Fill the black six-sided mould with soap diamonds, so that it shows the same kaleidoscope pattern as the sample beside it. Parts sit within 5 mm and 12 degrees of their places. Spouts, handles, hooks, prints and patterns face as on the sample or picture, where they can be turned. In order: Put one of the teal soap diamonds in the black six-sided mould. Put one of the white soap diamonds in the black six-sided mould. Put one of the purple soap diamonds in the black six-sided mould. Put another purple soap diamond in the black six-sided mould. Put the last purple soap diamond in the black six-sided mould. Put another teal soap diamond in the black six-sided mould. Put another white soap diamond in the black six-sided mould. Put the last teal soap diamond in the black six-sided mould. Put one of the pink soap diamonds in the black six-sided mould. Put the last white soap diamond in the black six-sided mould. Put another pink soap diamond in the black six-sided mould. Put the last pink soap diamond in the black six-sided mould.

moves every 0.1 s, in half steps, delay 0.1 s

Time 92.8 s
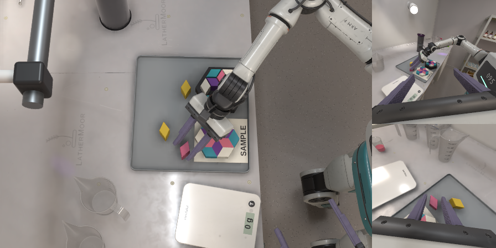C572 R503868353453579461436500577027e582795434 L573808298470536588584467542128e614851209

hold
R500498500
R500484500
R500466500500500500495
R504440511500504500500
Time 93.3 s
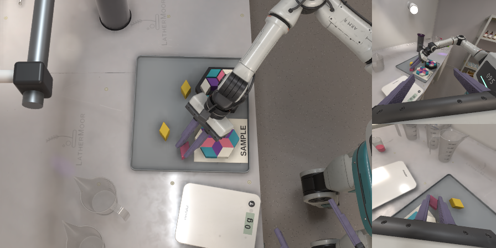C572 R503866353453579461436500577025e582794434 L573809298470536588584467542128e614851209

R511424525500510500500
R522444547500522500500e539474531
R531476567500532500500e548482539
R533494578500534500500e549496542
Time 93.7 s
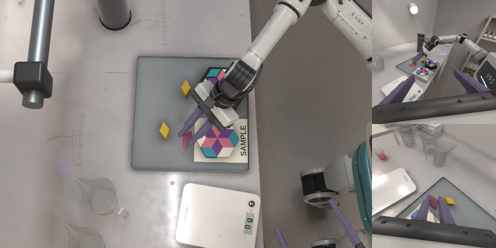C572 R507853360449579467446500584025e591789441 L573809297470536588584467542128e614851209

R534500579500536500500e549506542
R534500579501536498500e545510536
R533500578501536498500e544512533
R533502577500536500500e543516531
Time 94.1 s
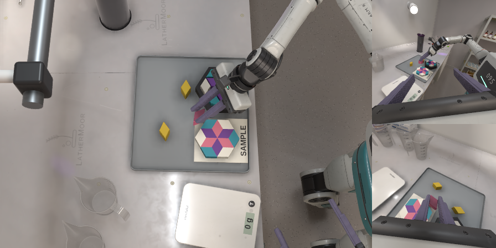C572 R514853378442579482470500596025e601791449 L573808298470536588584467542128e614851209

R535504577500534500500e544520529
R532506574501532498500
R528510563501530498500
R519514540501520498500
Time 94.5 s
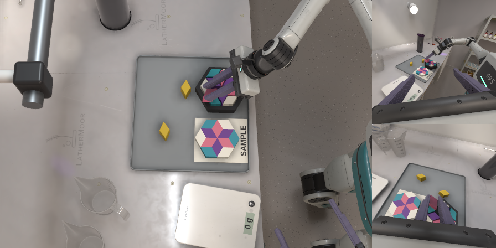C572 R522854395439579497496500600025e611796455 L573808298470536588584467542128e614851209

R508512517
R502510505500502500500
hold
hold
